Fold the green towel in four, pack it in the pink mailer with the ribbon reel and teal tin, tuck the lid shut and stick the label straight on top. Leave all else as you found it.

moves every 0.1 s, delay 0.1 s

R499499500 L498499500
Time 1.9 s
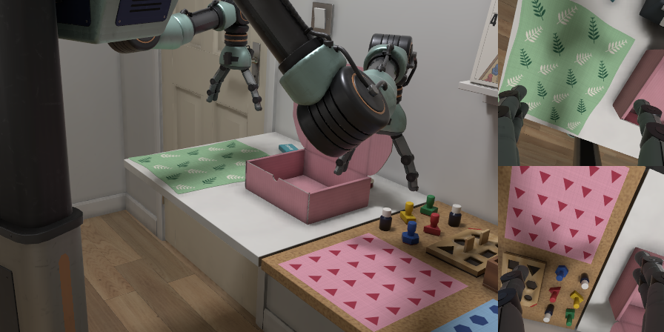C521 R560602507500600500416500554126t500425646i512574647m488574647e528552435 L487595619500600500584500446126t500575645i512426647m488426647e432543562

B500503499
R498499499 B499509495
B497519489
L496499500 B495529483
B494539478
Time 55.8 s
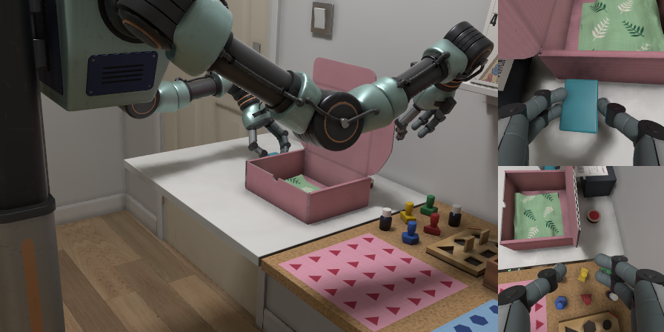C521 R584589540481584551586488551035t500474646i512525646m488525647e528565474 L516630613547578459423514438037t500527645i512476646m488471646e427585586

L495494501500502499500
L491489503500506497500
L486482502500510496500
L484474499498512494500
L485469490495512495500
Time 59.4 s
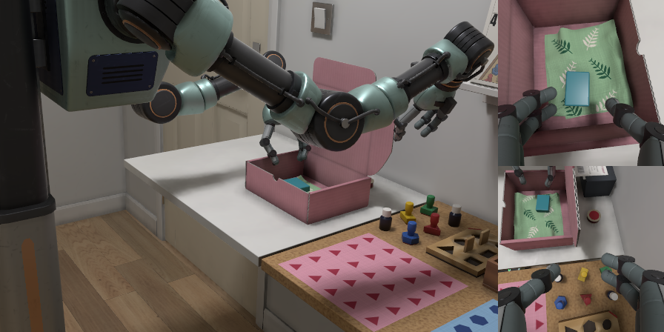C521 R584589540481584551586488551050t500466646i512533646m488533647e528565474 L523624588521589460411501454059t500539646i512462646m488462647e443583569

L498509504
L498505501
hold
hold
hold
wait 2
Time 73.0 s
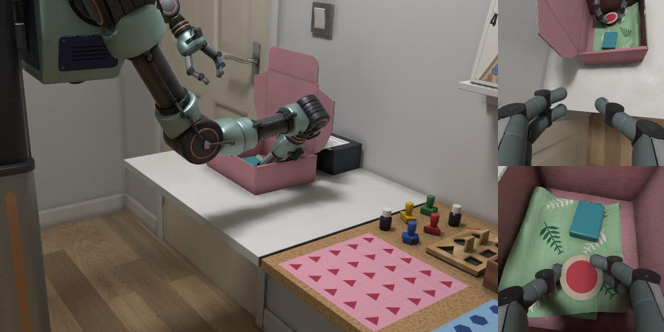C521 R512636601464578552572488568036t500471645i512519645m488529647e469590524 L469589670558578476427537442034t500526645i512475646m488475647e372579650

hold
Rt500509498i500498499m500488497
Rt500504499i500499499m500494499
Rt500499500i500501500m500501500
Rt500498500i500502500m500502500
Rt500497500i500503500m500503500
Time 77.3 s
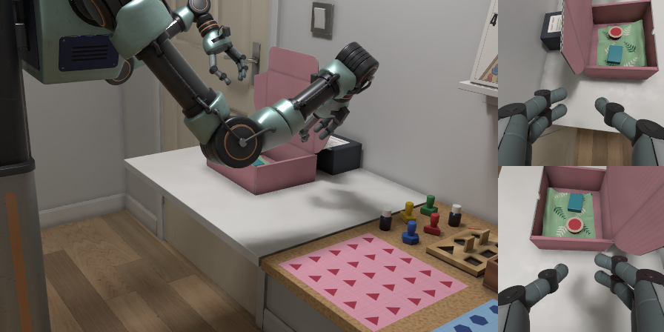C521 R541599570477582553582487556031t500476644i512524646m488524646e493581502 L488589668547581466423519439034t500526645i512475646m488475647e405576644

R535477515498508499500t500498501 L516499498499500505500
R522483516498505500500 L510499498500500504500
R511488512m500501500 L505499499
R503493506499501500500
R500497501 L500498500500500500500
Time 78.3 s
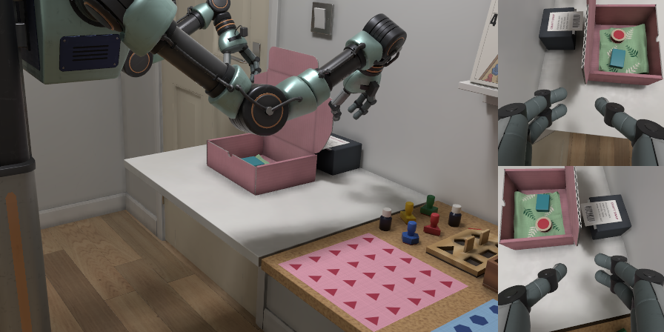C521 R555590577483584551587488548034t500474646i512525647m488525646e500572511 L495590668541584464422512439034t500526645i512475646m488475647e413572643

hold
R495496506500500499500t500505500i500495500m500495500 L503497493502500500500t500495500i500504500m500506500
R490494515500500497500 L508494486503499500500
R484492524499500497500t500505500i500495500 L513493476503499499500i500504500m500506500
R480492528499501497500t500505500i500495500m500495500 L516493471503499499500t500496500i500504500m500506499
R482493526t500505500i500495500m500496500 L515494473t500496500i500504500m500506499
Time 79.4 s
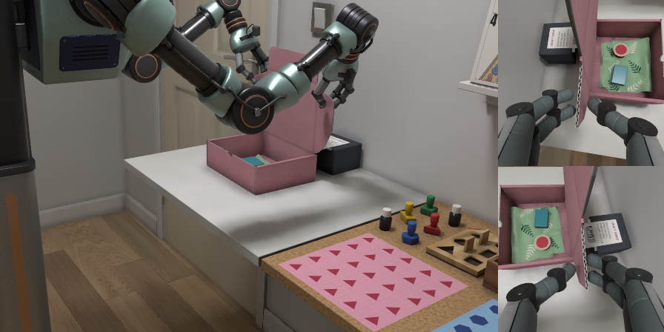C521 R546587591487585551587485548010t500486645i512513647m488514646e494574523 L504587654542585469423515438012t500515645i512484646m488487646e421574632

Rt500505500i500494500m500495500 Lt500496500i500504500m500505500
Rt500505500i500494500m500495500 Lt500496500i500504500m500505500
Rt500505500i500494500m500495500 Lt500496500i500505500m500505500
Rt500501500i500498499m500499500 Lt500496500i500505500
Rt500506497i500495497m500496498 Lt500501500i500505500m500500499
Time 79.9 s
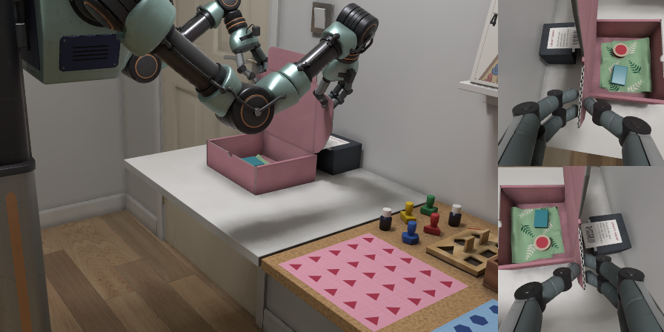C521 R546587591487585551587485548000t500491646i512508648m488509647e494574523 L504587654542585469423515438002t500511646i512490646m488493647e421574632

Rt500511494i500491495m500492496 Li500505500m500500499
Rt500514492i500488494m500490495 Lt500496498i500502499m500505498
Lt500489496i500504497m500509497
Ri500488495m500490495 Lt500484494i500507496m500512496
R498498499500502500500t500513494 L498499499500498500500t500485493i500508496m500512495
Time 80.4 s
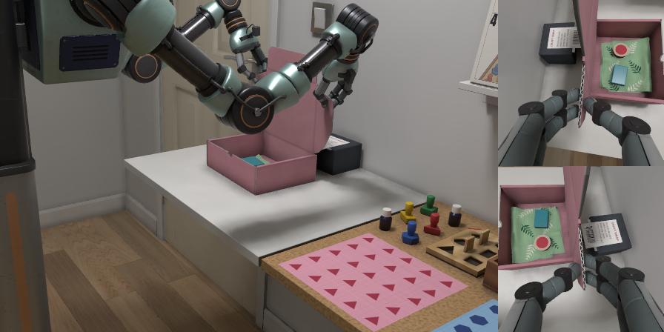C521 R546587591487585551587485548000t500493645i512507647m488508646e494574523 L504587654542585469423515438000t500510645i512493646m488494647e421574632

R497498498500505501500m500490496 L497499498500495501500
R495498498499510502500 L495499496499489502500t500487494i500509496
R493499497498516503500 L493499494498483502500m500513494
R490499496498521504500 L492499493497479502500
R488498496499523504500 L492499491496477503500
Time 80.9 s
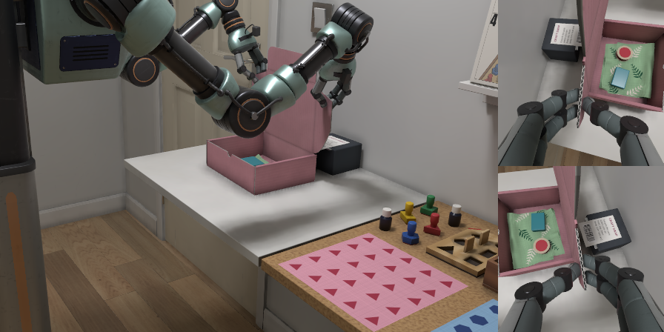C521 R544587590493586551594489532000t500492645i512506646m488509647e490578522 L502587653545586475435512425000t500509645i512494646m488493647e419579628

R486499497500524505500i500491496m500488495 L492499489495476503500
R485500498502524506500 L491499487494476501500i500506497m500515493
R483500499503523507500 L491500485493477500500
R482500500505522507500m500486494 L492501484491478499500
R481502500507522508500 L492502484490478497500
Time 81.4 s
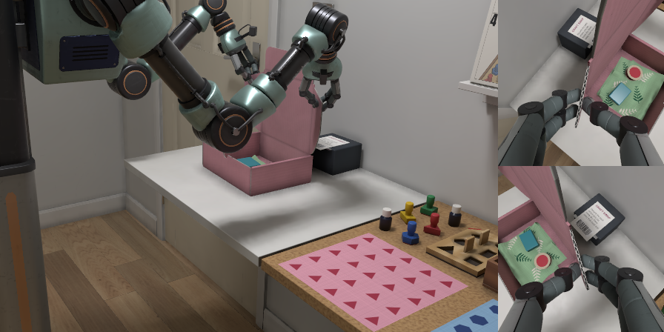C521 R538587588507585552599498490000t500493645i512507647m488510647e480586522 L498587648551585487471502404000t500508645i512493646m488493647e415586619

R481503501509521508500 L492503484488479495500
R482504501511520508500 L492505483487480493500
R482505502514518508500 L492506483487482492500
R481507501516517507500 L492508483487483489500
R481509500518515505500 L492510483488485486500
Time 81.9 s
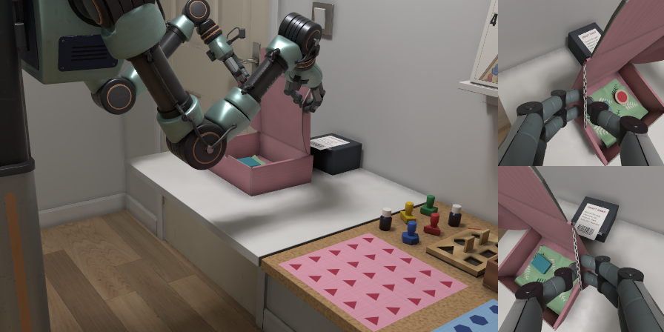C521 R529588587516576563589517457000t500492645i512507647m488508646e466594515 L494588640564576491506484402000t500509646i512493646m488494646e404594608

R480512499520512503500m500489496 L490512483489488483500
R479514498522509500500 L489514482490490480500t500486493i500508497m500512495
R480516497522507496500 L488517483494493479500
R480519495520504492500m500491497 L487520483499497479500
R480522493518502488500 L486523484503499479500i500506498m500512496
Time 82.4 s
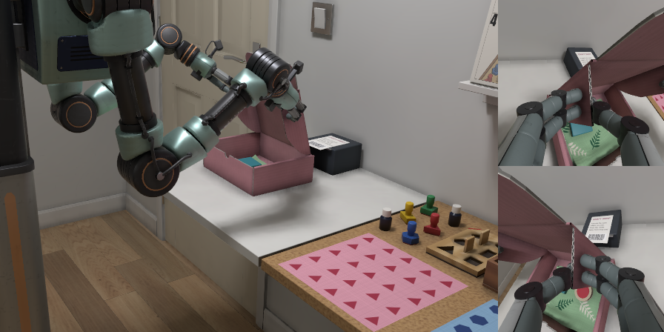C521 R520593585529550581580534450000t500490646i512507646m488508646e441601497 L488593632586550497516467407001t500512647i512494645m488493646e378601592

R480525492515500484500 L485526485507501479500
R482526492513499482500 L485527487510501480500
R484526493511500482500t500517491 L487527489510501482500
R487524495510500484500 L489526490509500484500
R490522496508500486500 L492524492509500486500
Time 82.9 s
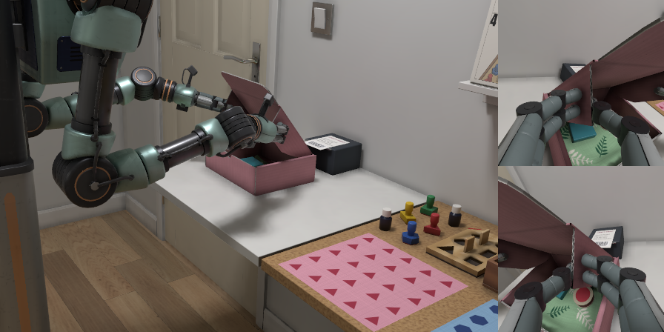C521 R512605580542520589587521454001t500490647i512509647m488509646e420597485 L481604626598520505509480402002t500512647i512493646m488492646e358597577

R492521497507501487500 L493523494508499488500
R493520497506501488500 L494522495508499490500
R494518498505501489500 L495520495507500491500
R495514499504501491500 L497516496506500493500
R497508500503500495500 L498510498503500495500t500484492m500515494
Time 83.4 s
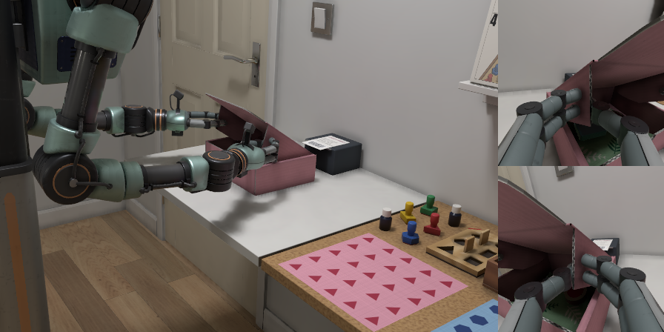C521 R509614578548500588588507453000t500491646i512508646m488509646e416596485 L478613624599500511511493401001t500510646i512493646m488492647e356596574

R499503500501499498500 L499505499501501498500
hold
hold
Rt500513494i500491497m500492497
R499500501t500505498i500497499m500497499 Lt500486493i500505499m500513495
Rt500499500i500501500m500501500 Li500504499
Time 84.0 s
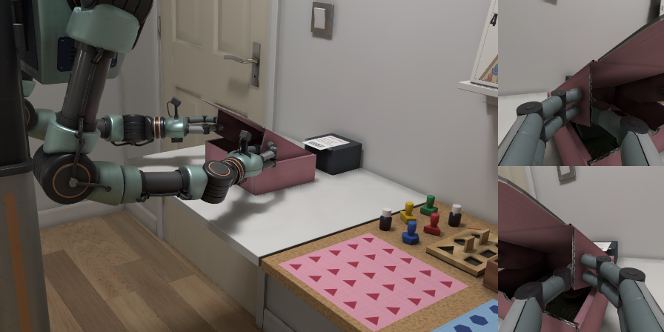C521 R508615578548497588588505452001t500491646i512508647m488509646e416596484 L477615624599497511511495401001t500510646i512493646m488492647e356596574

Rt500498500i500502500m500502500 Lt500487493m500512495
Rt500497500i500503500m500503500 Li500503499
Rt500496499i500504500m500504500
Rt500489499i500512500m500512500 Lt500488494
Rt500484500i500520500m500521500 L500502499
Rt500486500i500521499m500521500 Li500502500
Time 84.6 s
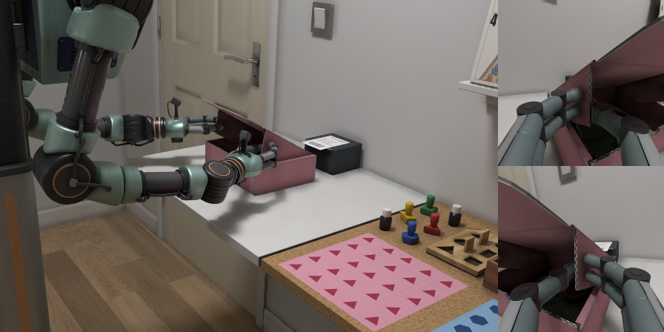C521 R508615578547497588588506453017t500483646i512516647m488517646e416596484 L477615624599497511511495401001t500511646i512493646m488492647e356596574

Rt500492500i500510500m500513500
Ri500501500m500501500
Rm500495500
Ri500497500
hold
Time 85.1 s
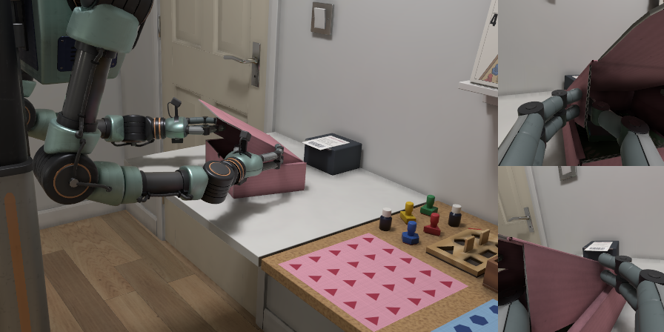C521 R508615578547497588588505453040t500472646i512528647m488530646e416596484 L477615624599497510510495401000t500510645i512494646m488493647e356596575

Rm500497500
R498499499m500497500
R496498498m500496500
R492494494
R487490490500499499500m500496500
R486487486498494495500m500498500
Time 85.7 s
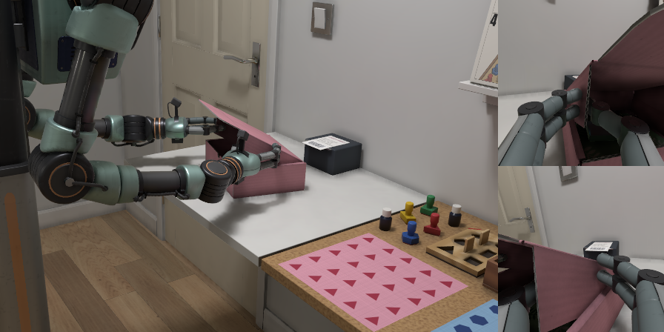C521 R505613576547497588588505453038t500472646i512528646m488526647e413595482 L477615624599497510510495401000t500510645i512494646m488493647e356596575

R488487485495489491500m500501500
R496488485491481485500
R504490486489475479500
R511490488488471475500
R515489489488469473500
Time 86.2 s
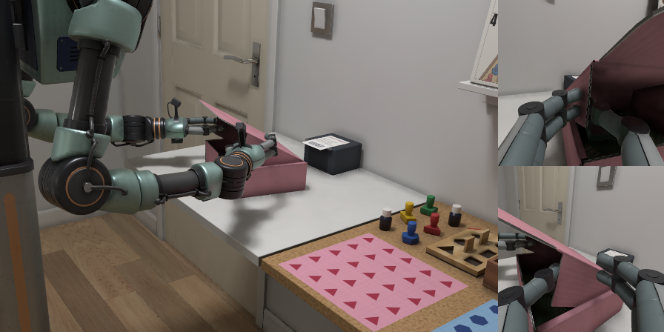C521 R503607569513502599595472488042t500468646i512528646m488527647e434594463 L478615624599497510510495401000t500510646i512494646m488494646e356596574

R518489493490470472500t500505499
R520490499493470471500t500503499
R520493506496470471500t500501500
R519497511498469472500t500499500
R515503514501469475500t500499500
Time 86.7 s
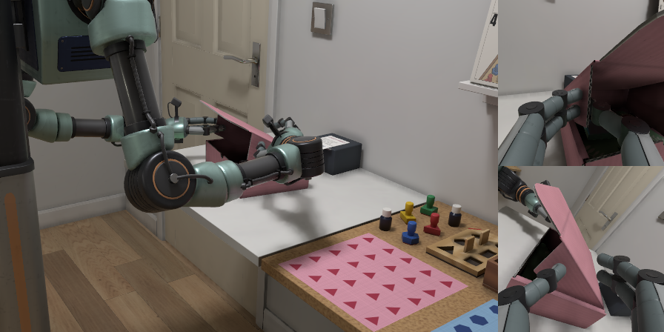C521 R512604569465518592562431537038t500473646i512527646m488527647e466593472 L478615624599497510510495401000t500510646i512494646m488493647e356596574

R510506515503469479500
R504506512504475486500
R501504508503481491500
R499503502501490495500
hold
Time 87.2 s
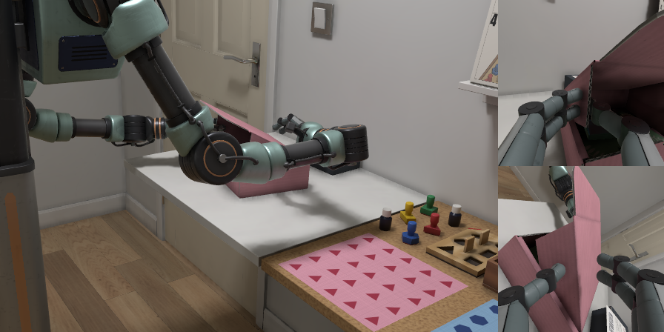C521 R515607574437524574526417549038t500472645i512527646m488527647e481590494 L478615624599497510510495401000t500510646i512494646m488493647e356596574

hold
R499499500500500500500
hold
hold
hold
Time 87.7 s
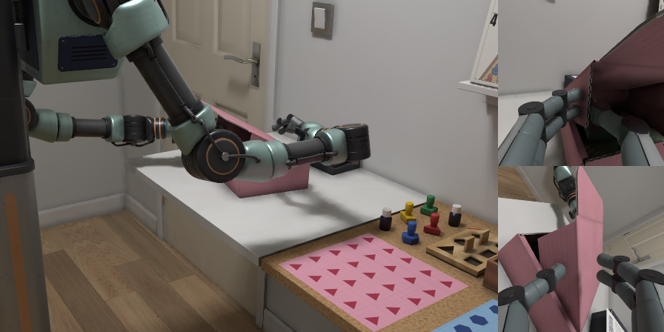C521 R515607574437524574526417549038t500472645i512527646m488527647e481590494 L478615624599497510510495401000t500510646i512494646m488493647e356596574

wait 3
R498499500 Li500500501
hold
hold
Li500501499
R497499501500501500500
R492500501500503500500
R485500501500506500500
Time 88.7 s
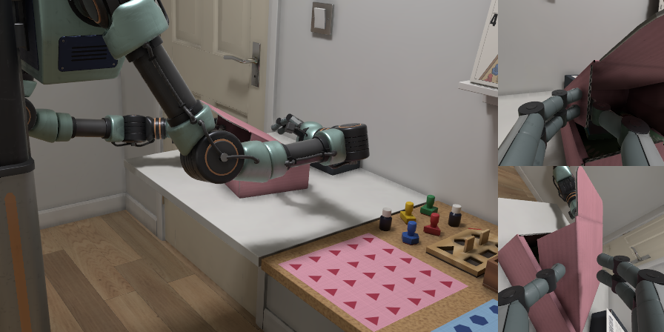C521 R513608574438524575527417549038t500472645i512527646m488527647e479591493 L478615624599497510510495401000t500510645i512493646m488493647e356596574

R479501500500509499500
R475501502501510499500
R475500504501509499500
R480499509501507500500
R486499515 Li500504499m500512495
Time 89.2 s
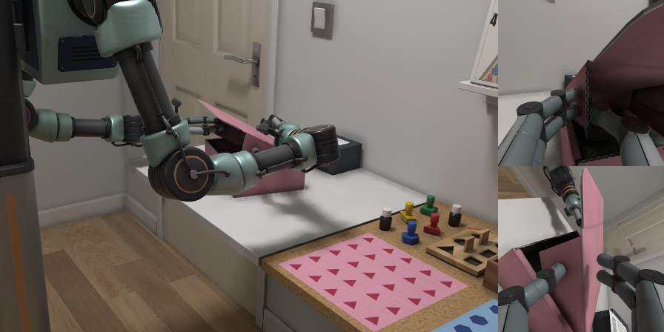C521 R504608575450525583532416545038t500472645i512527646m488527647e468595484 L477615624599497510510495401000t500509645i512492647m488493647e356596575

R489499519
R491499520
R492499519 Lt500491496i500506498
R494499515
R495499509
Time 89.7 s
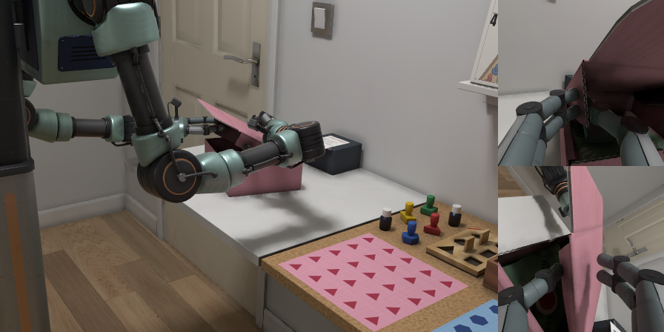C521 R499608583451524584533417544040t500471645i512527646m488527647e462598490 L477615624599497511510495401000t500509645i512491647m488493647e356596575

R497498504
Rt500502500
hold
Rt500503500
L499499500
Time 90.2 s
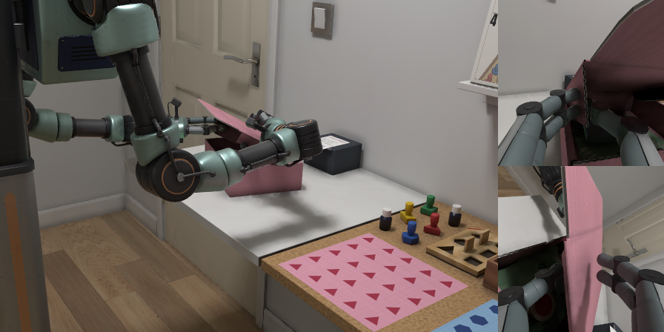C521 R498608585451524584533416544040t500471646i512527646m488527647e461598492 L477615624599497511510495401000t500509645i512491647m488493647e356596575

hold
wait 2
Rt500502500m500499500 Lt500491496m500511495
Rt500501500i500495500m500495500 Lt500496498i500502499m500505498
L499500498t500501500i500499500m500499500
Rm500495500 Lt500502500i500498500m500498500
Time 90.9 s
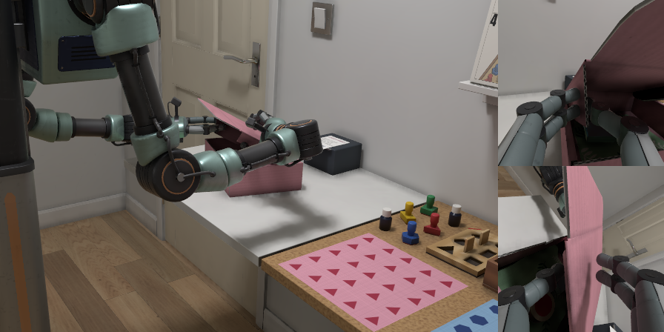C521 R498608585451524584533416544035t500472646i512524646m488524647e461598492 L477615624599497510510495401001t500510645i512491647m488493647e356596575

Ri500495500m500494500 Lt500503500i500497500m500497500
R499500500i500495500m500495500 L500500499t500504500i500497500m500497500
Rt500506499i500497499m500497499 Lt500509500i500492499m500491499
R499500500t500514496i500492497m500492497 Lt500514500i500484499m500483499
Rt500522492i500487495m500487494 Li500487499m500482498
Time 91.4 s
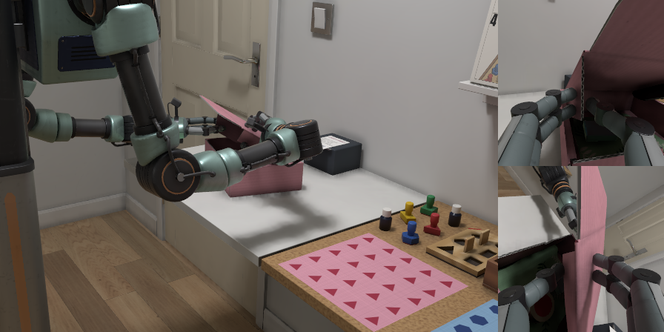C521 R498608585451524584533416543029t500474645i512521646m488520647e461598492 L477615624599497510510495401019t500519645i512483646m488483647e356596575

Ri500486495m500486494 Li500492500m500487499
Rt500515495i500485496m500484495 Lm500497500
Rt500508498i500488497m500487497 Lm500502501
Rm500488497 Lm500504501
Rt500509497i500490497m500488496 L498499499
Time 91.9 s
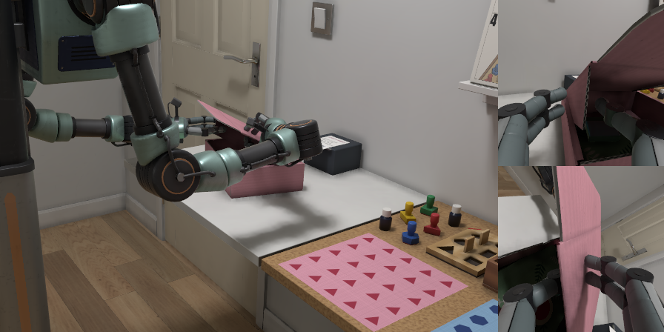C521 R498608585451524584533416543007t500487642i512511644m488511644e461598492 L478615624599497510510495401035t500526645i512475646m488473646e356596575

Rt500511496i500490497m500488496 L497498499
R499500500t500512496 L494496499
R499501500i500490496m500487495 L489493498
R498501500t500512495i500489496 L481493496499500501500
Rt500513495m500486495 L473493496497501502500
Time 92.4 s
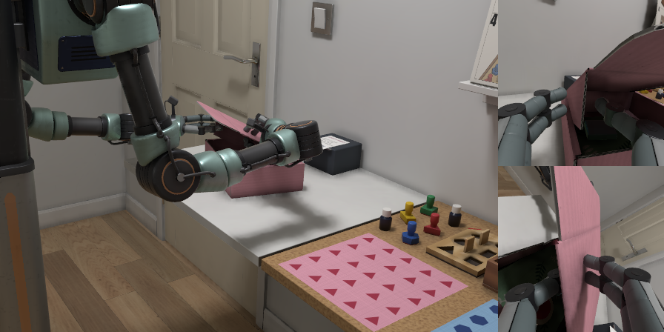C521 R498608585451524584533416543006t500487643i512510645m488510645e461598492 L475614623599497510510495401034t500526645i512475646m488475647e354595574

L465496495495503503500
L460500494492505505500
L462500492490507506500
L466495488490509505500
L475485483491512503500
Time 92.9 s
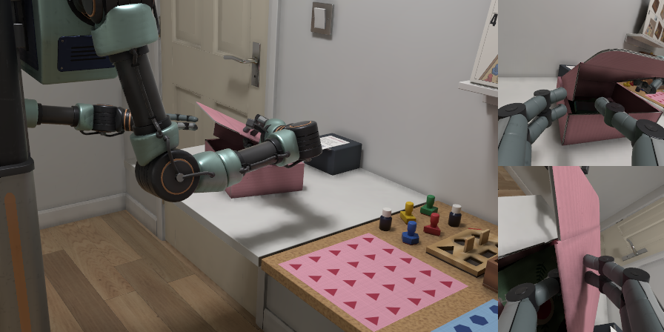C521 R498609585451524584533416543006t500487644i512510645m488510646e460598492 L455612618600507500501481402034t500526645i512475646m488475647e331586580

L484475479492515501500
Rt500514494i500487495m500485494 L492465474495518498500
L498457469499520496500
L505454467503522494500
L511455468508523493500
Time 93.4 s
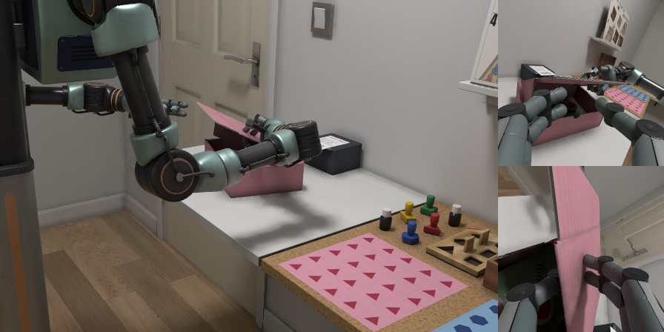C521 R498608585451524584533416543006t500487644i512509645m488510646e460598492 L452594603595503468469476408034t500526645i512475646m488475647e324583591

L516462473512523493500
L520471480516521495500
L527484489517518497500
L534497498516516500500
L542508503514515503500
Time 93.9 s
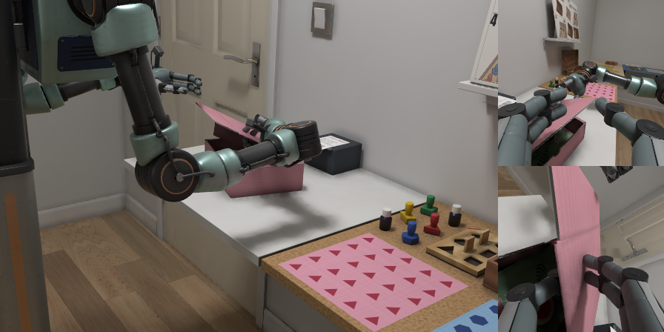C521 R498608585451524584533416543006t500487644i512509645m488510646e460598492 L464583595578511438438502422034t500526645i512475646m488475647e351597595

L545515504511514506500
L540515502508512506500
L528512500505509505500
L514507500502505504500
L505502500
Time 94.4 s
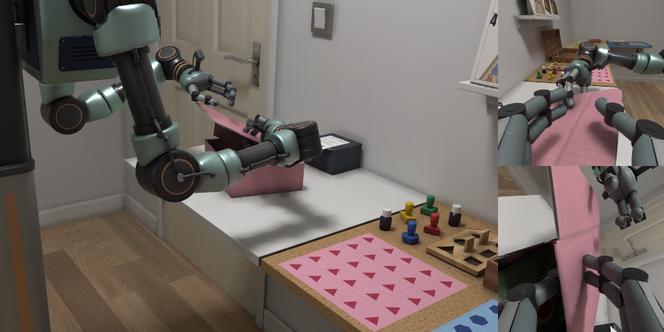C521 R498609585451524584533416543006t500487644i512509645m488510646e460598492 L481590596564525427424504435034t500526645i512475646m488475647e380601596

hold
hold
L499500499500501500500
L499501498499503501500
L499503496497505502500
L497506494498507506500
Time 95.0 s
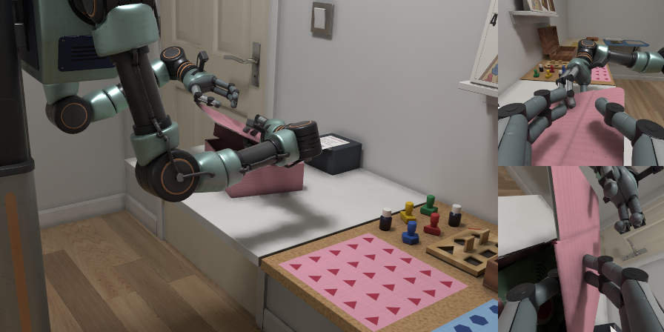C521 R498609585451524584533416543006t500487644i512509645m488510646e460598492 L482590596561525425422502437034t500526645i512475646m488475647e384600597

Ri500488494m500484493 L495509493500506510500
L493510494504501509500
L490510495507495503500
L488509497508490493500
L488508498507488483500
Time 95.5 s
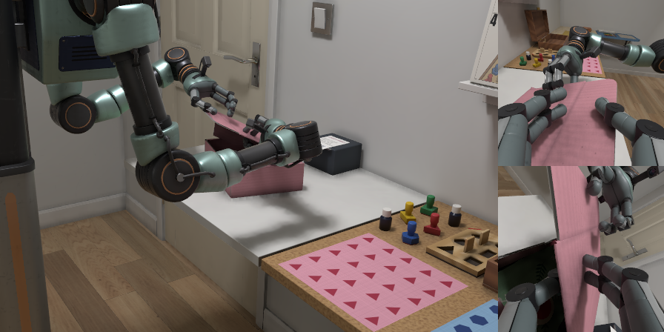C521 R498609585451524584533416543006t500487644i512509645m488510646e460598492 L479596593558534426422497438034t500526645i512475646m488475647e381601591

L490508498508489477500
R500498500499500499500 L492509498510491476500
R500498500498499499500 L495509498513496476500
R500498500497499499500t500516493i500491496 L498510499517502478500
R499498500497499500500 L501510499520505479500
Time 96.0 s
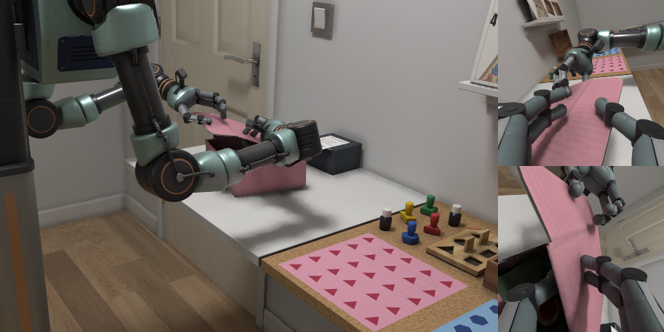C521 R498609585451526583532417545005t500485645i512506644m488510646e461598493 L475599592577520440437537432034t500526645i512475646m488475647e366599582

R499498501497498499500i500494497m500484492 L502510498522506479500
R498498500496498499500 L501509498521505478500
R498497500496498499500 L501508498520504477500t500502501
R498497499496498499500 L501509499520503476500
R498498500496497499500i500497499 L503509500519502475500
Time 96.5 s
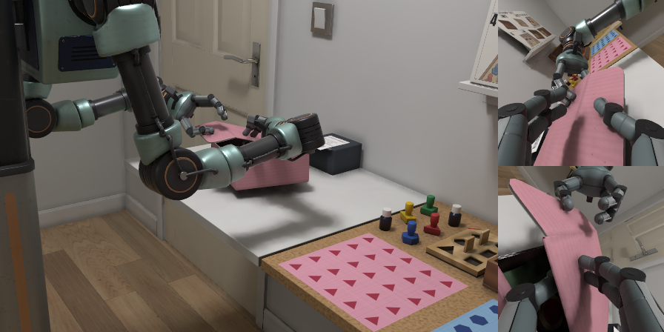C521 R498609585449532580528419551005t500485645i512505643m488510646e462598495 L476603591578514439454578458032t500524645i512475646m488475647e365599581

R498499500496497498500 L504509500518503477500t500504501
R497500500496498498500t500518491m500485493 L507509501518504480500
R496501499496498497500 L510509503518506485500t500505501
R495502499496497496500 L513510504517507491500
R494505498496497494500 L512511505512505499500
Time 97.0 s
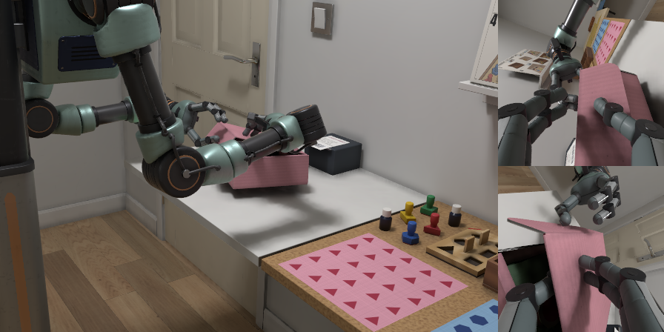C521 R498610585449539577523420556006t500485645i512505644m488510645e463598496 L478607591577508437479597486033t500525645i512475646m488475647e367600583

R494508497498497492500 L509512505506500504500t500504501
R493510497500498492500 L504512504500494509500
R492509497501499493500 L501510503496488511500
R492507498500499494500 L500508502495488510500t500505502
R494505498499499496500 L501506502497491507500
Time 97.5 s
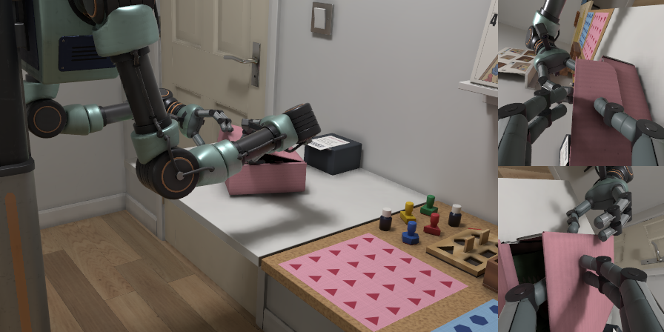C521 R497614584454546576510417555007t500483646i512506644m488509645e458599496 L481614593579520442468594490034t500525645i512475646m488475647e369600581

R496503499 L502503502498495504500
hold
L502500501
hold
R497500499499499501500
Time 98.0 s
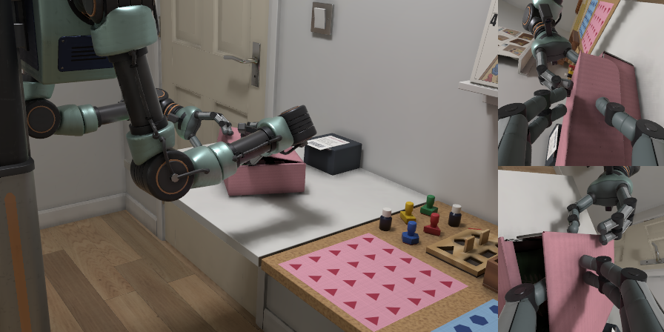C521 R496615584455546576508417555007t500483646i512506644m488509645e457599495 L481615594580523445463592485035t500527646i512475646m488475647e368599580

R499501498500499502500t500520490m500486494 L502499499501500500500
R501501498500499503500 L502498498501502500500t500502500
R503499498501500505500 L502495497500504499500
R504497498501500507500 L501493497499506499500
R503495498500500507500 L501492497497507497500
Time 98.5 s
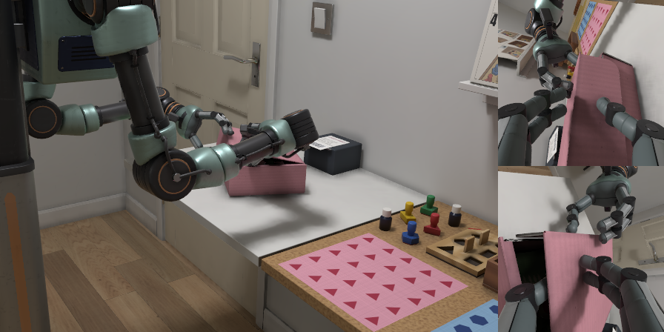C521 R498615584453542578512416552007t500484645i512506644m488509645e460599494 L481614593578524442463592487036t500528646i512475646m488475647e370600581

R502493499499500507500 L501490498496508495500t500500501
R501492500498500507500 L502489498495509494500t500499500
R501492500498500507500 L502489498495509494500
R502492500498500508500 L503489498496507495500
R502493500498499508500 L504490498497506495500
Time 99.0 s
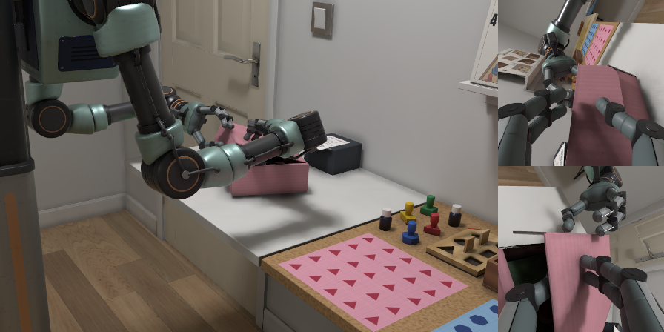C521 R499611584449536578522418553007t500484645i512506644m488510645e464598495 L481609591571514431468594486035t500527646i512475646m488475647e374601588

R501493500498499507500t500520490i500496499 L505491497497505496500
R501494500498500506500 L507493498497504497500
R499496500 L508498499
R498498500 L509502499
L508503500500500499500
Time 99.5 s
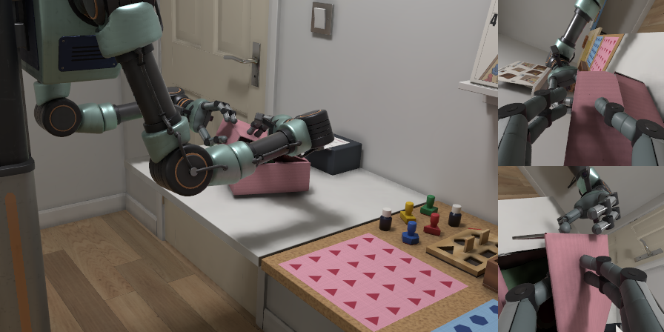C521 R501608584446533577529421554006t500485645i512506644m488510645e466597495 L484607591566508426471594484033t500525645i512475646m488475647e379601590

L506502500
hold
L502500500t500503501
hold
hold
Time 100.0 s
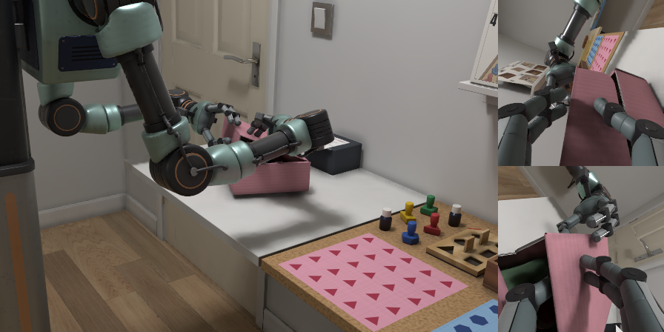C521 R501608584446533577529421554006t500485645i512506644m488510645e466597495 L486608591566508425471595485033t500525645i512475646m488475647e381601590

R498501499500499502500 L502500500t500504501
R498502499502499502500 L503501499
R499504498502500502500 L503503499
R498505497502500501500 L503505498
R498506497501500499500 L503506498
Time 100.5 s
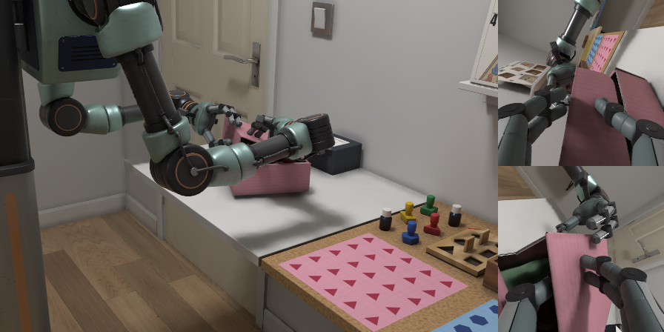C521 R501610583445529578530420552006t500485645i512506644m488510645e466597495 L486609590566508425471595484034t500526645i512475646m488475647e381600590

R497506498501500498500 L502507498
R496506498500500497500 L501507499
R496507498500499497500 L500507499
R496506499499499496500 L499506499
R496506499499500496500 L499506499
